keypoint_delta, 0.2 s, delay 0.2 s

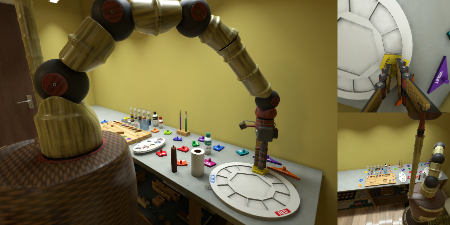R 379 400 630, 1 100 -1, 37 0 93, 9. Base. Camera 446, -1 25 97, 100 3 0

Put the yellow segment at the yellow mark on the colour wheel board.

R500507500505499509498499492 B500500500
